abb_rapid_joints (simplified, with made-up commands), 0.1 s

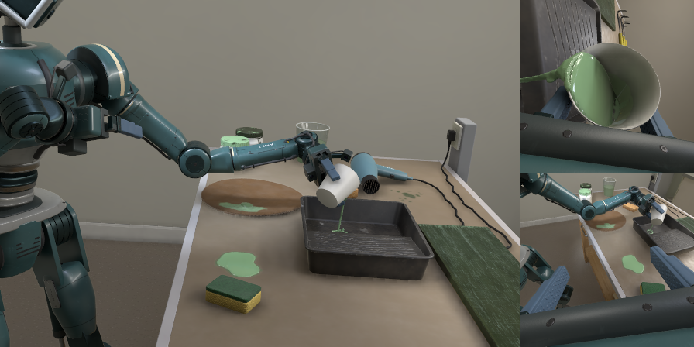R joints 57 36 -26 97 -60 89 -60, 437 -102 331, -17 91 -37, 92 29 27, 110. L joints 39 28 31 57 -107 82 -5, 617 457 135, 77 -58 -25, -3 -43 90, 72. Torso joints 463. Camera 1249 -824 626, -53 79 -31, 82 57 6
T_ROB_R: MoveAbsJ [57.2,36.4,-25.5,97.2,-60.3,88.5,-60.0], v10, fine, tool0;
T_ROB_R: g_MoveTo 110.0;
T_ROB_L: MoveAbsJ [38.7,28.1,30.7,56.5,-107.4,81.7,-5.1], v10, fine, tool0;
T_ROB_L: g_MoveTo 71.6;
Set_torso [463.0];

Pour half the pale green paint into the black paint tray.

T_ROB_R: MoveAbsJ [57.3,36.4,-25.5,97.2,-60.2,88.6,-59.8], v10, fine, tool0;
T_ROB_L: MoveAbsJ [39.7,27.6,32.4,55.6,-108.2,83.0,-4.1], v80, fine, tool0;
T_ROB_L: g_MoveTo 69.5;
Set_torso [461.9];
